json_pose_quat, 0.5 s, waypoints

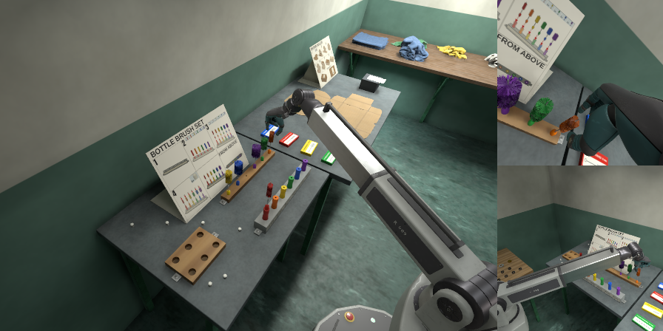R 833 -370 153, 0 0 -100, 99 -12 0, 22, tips 15 19 122, 15 76 123, 6 36 87, -8 32 78, -18 32 70. Base. Camera 353 583 874, 39 -64 -66, -82 -57 6
{"arm": {"position": [0.833, -0.370, 0.153], "rotation": [0.002, -0.748, -0.663, 0.001], "gripper": 0.022, "thumb": [0.015, 0.019, 0.122], "index": [0.015, 0.076, 0.123], "middle": [0.006, 0.036, 0.087], "ring": [-0.008, 0.032, 0.078], "little": [-0.018, 0.032, 0.070]}, "base": [0.000, 0.000, 0.000]}

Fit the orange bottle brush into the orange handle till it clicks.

{"arm": {"position": [0.833, -0.369, 0.133], "rotation": [0.003, -0.751, -0.660, 0.001], "index": [0.015, 0.075, 0.123], "ring": [-0.008, 0.031, 0.077], "little": [-0.018, 0.032, 0.071]}}
